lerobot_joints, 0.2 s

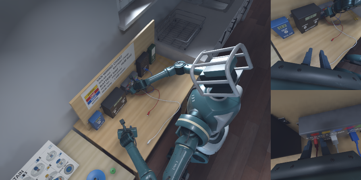R joints 66 6 -85 63 -149 63 67, 641 -1 69, 64 1 -77, 3 -100 2, 28. L joints 82 98 -90 124 -72 45 -34, 394 323 217, 45 -50 -74, -76 -66 -1, 25. Torso joints 451. Base. Camera 6 647 1314, 39 -44 -81, -81 -58 -7
{"right_j1.pos": 66.3, "right_j2.pos": 6.0, "right_j3.pos": -85.2, "right_j4.pos": 62.9, "right_j5.pos": -149.1, "right_j6.pos": 62.8, "right_j7.pos": 67.2, "right_grip.pos": 25, "left_j1.pos": 82.5, "left_j2.pos": 98.5, "left_j3.pos": -90.2, "left_j4.pos": 123.9, "left_j5.pos": -71.8, "left_j6.pos": 45.1, "left_j7.pos": -33.8, "left_grip.pos": 23, "t1.pos": 450.5, "forward.pos": 0.0, "left.pos": 0.0, "turn_left.pos": 0.0}

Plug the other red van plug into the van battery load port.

{"right_j1.pos": 67.0, "right_j2.pos": 8.3, "right_j3.pos": -84.9, "right_j4.pos": 69.4, "right_j5.pos": -149.1, "right_j6.pos": 66.8, "right_j7.pos": 68.9, "right_grip.pos": 25, "left_j1.pos": 82.5, "left_j2.pos": 98.5, "left_j3.pos": -90.2, "left_j4.pos": 124.0, "left_j5.pos": -71.9, "left_j6.pos": 45.1, "left_j7.pos": -33.7, "left_grip.pos": 23, "t1.pos": 450.5, "forward.pos": 0.0, "left.pos": 0.0, "turn_left.pos": 0.0}
